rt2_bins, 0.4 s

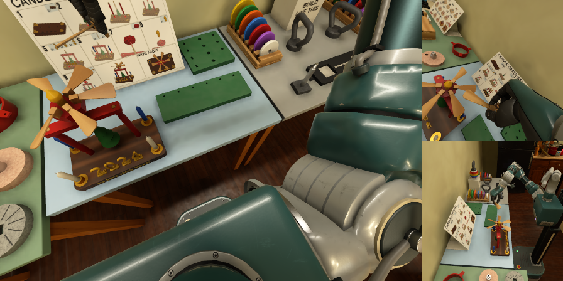R 457 33 1156, -4 5 -100, 89 46 -1, 0, tips 15 36 125, 16 58 126, 6 44 67, -10 41 60, -21 40 54. Base. Camera 108 -27 1326, 38 -16 -91, -40 -92 0

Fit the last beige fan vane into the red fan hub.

0 111 208 127 132 129 65 255 128 128 128 128 128 128 128 128 128 128 128 128 128 128 128 128 128 128
